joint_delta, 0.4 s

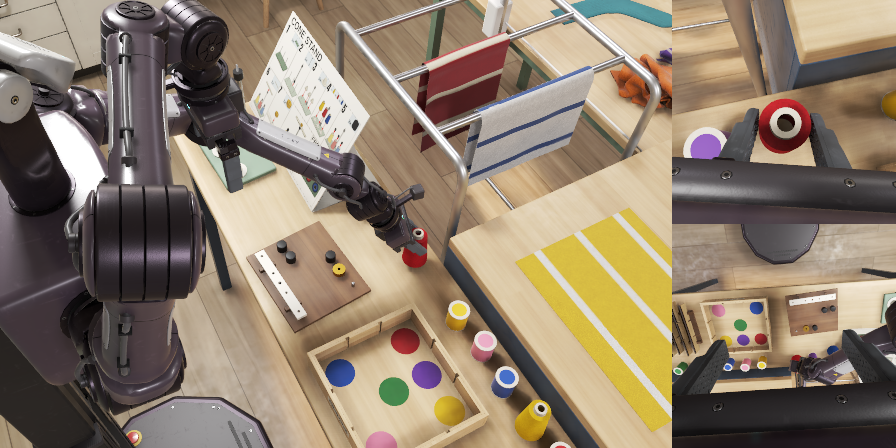R joints 170 16 -108 111 -58 73 -165, 283 4 620, 0 0 -100, 0 100 0, 110. L joints 64 9 -101 44 -26 -17 -80, 693 34 89, 56 -18 -81, -32 -95 0, 47. Torso joints 889. Base. Camera 126 -639 1327, 28 52 -81, 88 -48 0

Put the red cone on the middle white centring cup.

R500500501500500500501500 L572660511749430428571490
